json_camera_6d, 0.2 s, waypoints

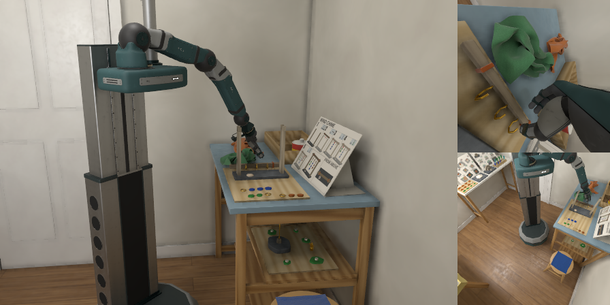R 162 15 2044, 54 84 1, 1 -2 100, 34, tips 15 22 125, 21 71 126, 4 71 125. Base. Camera 648, 0 -96 -27
{"arm": {"position": [0.162, 0.015, 2.044], "rotation": [-0.839, 0.543, 0.023, 0.012, -0.023, 1.000], "gripper": 0.034, "thumb": [0.015, 0.022, 0.125], "index": [0.021, 0.071, 0.126], "middle": [0.004, 0.071, 0.125]}, "base": [0.000, 0.000, 0.000]}

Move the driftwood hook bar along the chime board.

{"arm": {"position": [0.163, 0.014, 2.044], "rotation": [-0.839, 0.544, 0.024, 0.014, -0.022, 1.000], "gripper": 0.034, "thumb": [0.015, 0.022, 0.125], "index": [0.021, 0.071, 0.126], "middle": [0.004, 0.071, 0.125]}, "base": [0.000, 0.000, 0.000]}
